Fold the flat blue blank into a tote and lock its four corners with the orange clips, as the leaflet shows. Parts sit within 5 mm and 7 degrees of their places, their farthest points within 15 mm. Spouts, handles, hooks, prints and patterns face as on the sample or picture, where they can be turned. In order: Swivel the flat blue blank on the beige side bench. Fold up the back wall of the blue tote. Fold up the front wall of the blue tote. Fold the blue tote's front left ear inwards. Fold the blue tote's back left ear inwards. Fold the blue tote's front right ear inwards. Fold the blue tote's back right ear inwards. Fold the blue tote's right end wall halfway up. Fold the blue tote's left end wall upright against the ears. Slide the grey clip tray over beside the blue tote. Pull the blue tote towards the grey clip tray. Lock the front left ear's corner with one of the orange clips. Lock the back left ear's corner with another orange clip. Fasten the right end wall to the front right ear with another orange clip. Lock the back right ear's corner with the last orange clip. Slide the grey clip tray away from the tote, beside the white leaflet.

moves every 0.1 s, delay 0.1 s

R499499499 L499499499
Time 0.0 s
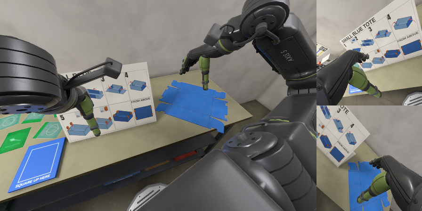C547 R528559333499600500446500584096t515488623i521606624m504606625r487607622l472604602e606551305 L448566295500600500555500416096t515512623i521394624m504394625r487393622l472396602e392520243 E468547

E509499
E532498
E564496
E597494
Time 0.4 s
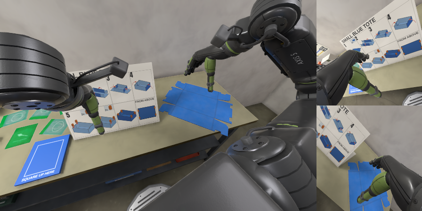C547 R536559331499600500452500588096t515488623i521606624m504606625r487607622l472604602e611551298 L453567298500600500549500413096t515512623i521394624m504394625r487393622l472396602e393520250 E472547

E622492
E636491
E636491
E623492
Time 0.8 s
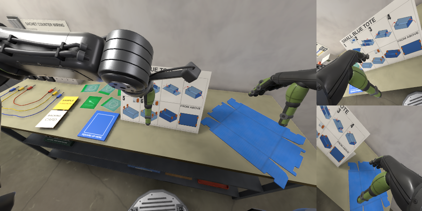C545 R583560298499600500502500600096t515488623i521606624m504606625r487607622l472604602e632552232 L495567311499600500499500400096t515512623i521394624m504394625r487393622l472396602e419521299 E501545

E597493
E562496
hold
hold
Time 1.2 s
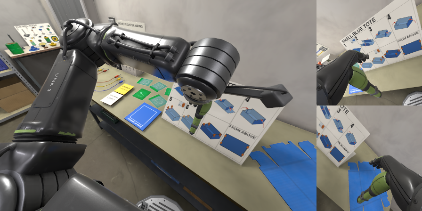C543 R605561259499600501541500591096t515488623i521606624m504606625r487607622l472604602e624553179 L528568305499600500460500408096t515512623i521394624m504394625r487393622l472396602e454522324 E524543

hold
hold
hold
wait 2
B499497499
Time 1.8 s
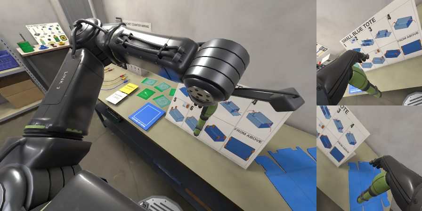C543 R605561257499600501543500590096t515488623i521606624m504606625r487607622l472604602e623553176 L530568304499600500458500409096t515512623i521394624m504394625r487393622l472396602e457522325 E526543

B496491497
B493484495
L501499496 B490477493
B486470491
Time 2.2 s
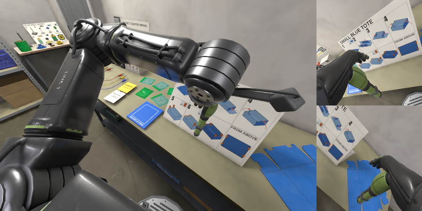C543 R606561256500600500543500590096t515488623i521606624m504606625r487607622l472604602e623553176 L531568304500600500458500409096t515512623i521394624m504394625r487393622l472396602e456522324 E526543

B483463489
B481458487
B479453486
B477449484
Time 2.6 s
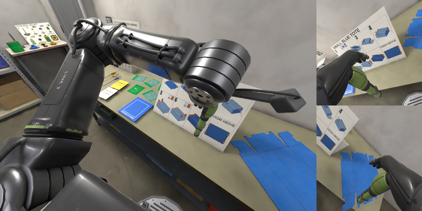C543 R606561256500600501543500590096t515488623i521606624m504606625r487607622l472604602e622553179 L531568304500600500458500409096t515512623i521394624m504394625r487393622l472396602e455522326 E526543

B475445483
B474442482
B473440482
B472439481
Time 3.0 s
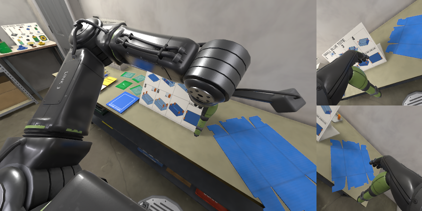C543 R606561256500600501543500590096t515488623i521606624m504606625r487607622l472604602e621553179 L531568304499600500458500409096t515512623i521394624m504394625r487393622l472396602e454522327 E526543

B472439481
B472440481
B473442482
B475444483
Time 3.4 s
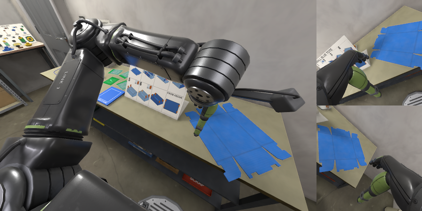C543 R605561257499600501543500590096t515488623i521606624m504606625r487607622l472604602e621553180 L530568304499600500458500409096t515512623i521394624m504394625r487393622l472396602e453522327 E526543

B476447484
B478451485
B480456486
B482461488
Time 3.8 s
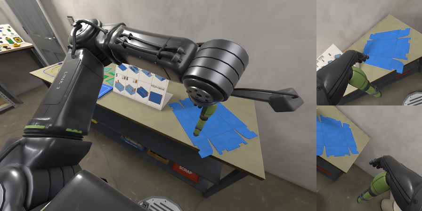C543 R605561257499600501543500590096t515488623i521606624m504606625r487607622l472604602e621553179 L530568304499600500458500409096t515512623i521394624m504394625r487393622l472396602e454522327 E526543

B485467490
B488474492
B491481494
B495487496
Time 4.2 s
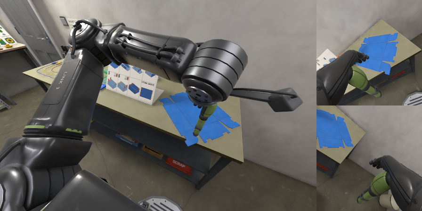C543 R605561257499600501543499590096t515488623i521606624m504606625r487607622l472604602e621552178 L530568304499600500458500409096t515512623i521394624m504394625r487393622l472396602e454522326 E526543

hold
hold
hold
hold
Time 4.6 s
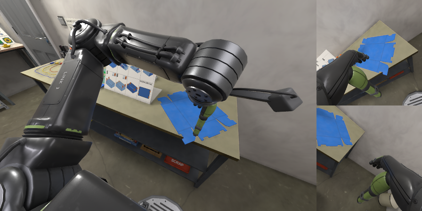C543 R605561257500600501543500590096t515488623i521606624m504606625r487607622l472604602e622552176 L530568304500600500458500409096t515512623i521394624m504394625r487393622l472396602e456522325 E526543

hold
hold
hold
hold
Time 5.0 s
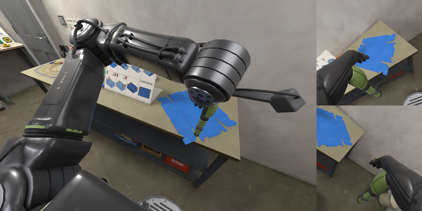C543 R606561257499600501543500590096t515488623i521606624m504606625r487607622l472604602e623553176 L531568304499600500458500409096t515512623i521394624m504394625r487393622l472396602e457522325 E526543

hold
E493500
E470503
E440506
